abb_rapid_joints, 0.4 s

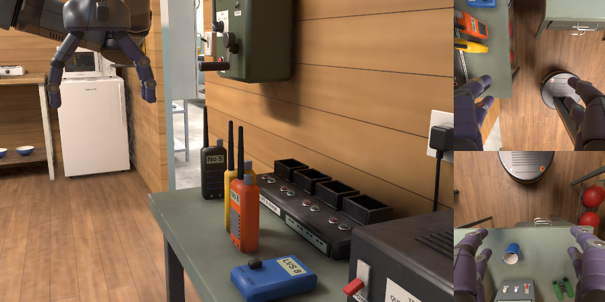R joints 92 26 -83 99 93 -98 -17, 617 17 282, 0 0 -100, 0 100 0, 151, tips 22 -87 176, 22 87 176, -22 87 176, -22 -87 176. L joints -14 69 35 111 -103 114 -81, 449 471 269, 0 0 -100, -1 -100 0, 144, tips 22 82 176, 22 -82 176, -22 -82 176, -22 82 176. Torso joints 666. Camera 1254 396 364, -90 35 -25, 37 93 -1
T_ROB_R: MoveAbsJ [91.8,25.5,-82.9,98.7,92.9,-97.5,-16.6], vmax, fine, tool0;
T_ROB_R: g_MoveTo 151.3;
T_ROB_R: Set_thumb [22.1,-87.4,176.0];
T_ROB_R: Set_index [22.1,87.2,176.1];
T_ROB_R: Set_middle [-22.1,87.2,176.1];
T_ROB_R: Set_ring [-22.1,-87.2,176.1];
T_ROB_L: MoveAbsJ [-14.2,69.2,34.6,110.8,-103.1,114.2,-81.3], vmax, fine, tool0;
T_ROB_L: g_MoveTo 143.9;
T_ROB_L: Set_thumb [22.1,81.6,176.2];
T_ROB_L: Set_index [22.1,-81.5,176.3];
T_ROB_L: Set_middle [-22.1,-81.5,176.3];
T_ROB_L: Set_ring [-22.1,81.6,176.3];
Set_torso [665.5];

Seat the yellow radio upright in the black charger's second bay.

T_ROB_R: MoveAbsJ [91.9,25.5,-82.9,98.6,92.9,-97.6,-16.6], vmax, fine, tool0;
T_ROB_L: MoveAbsJ [-25.0,66.9,47.6,105.2,-103.3,104.9,-96.1], vmax, fine, tool0;
T_ROB_L: g_MoveTo 115.9;
T_ROB_L: Set_thumb [22.1,70.1,176.1];
T_ROB_L: Set_index [22.1,-63.3,176.2];
T_ROB_L: Set_middle [-22.1,-63.3,176.2];
T_ROB_L: Set_ring [-22.1,63.3,176.2];
Set_torso [664.6];
